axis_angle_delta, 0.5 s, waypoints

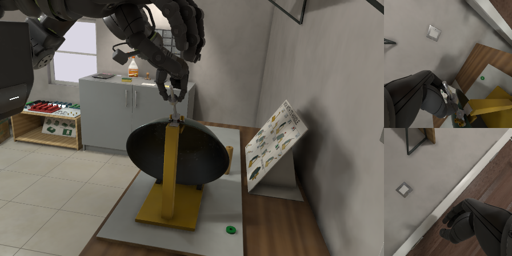R 603 -281 508, 63 0 -78, 78 0 63, 10, tips 13 28 104, 17 51 106, 3 51 105, -10 51 102, -23 53 92. L 529 68 382, -1 40 -91, -100 -4 0, 10, tips 13 -22 105, 13 -53 106, 6 -37 56, -8 -35 50, -18 -34 45. Base. Camera 654 -575 538, -11 94 -33, 99 15 8

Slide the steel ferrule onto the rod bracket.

right position: 0.0 0.0 0.0; rotation: -0.96 -0.04 -0.27 0.1; gripper: 1.0; thumb: 0.0 0.0 0.0; index: 0.0 0.0 0.0; middle: 0.0 0.0 0.1; ring: 0.0 0.0 0.0; little: 0.0 0.0 0.0
left position: -0.1 5.0 -4.8; rotation: -0.64 0.77 -0.04 0.4; gripper: 0.0; thumb: 0.0 -0.5 -0.1; index: 0.1 0.6 -0.1; middle: 0.0 0.0 0.0; ring: 0.0 0.0 0.0; little: 0.0 0.0 0.0
base: 0.0 0.0 0.0
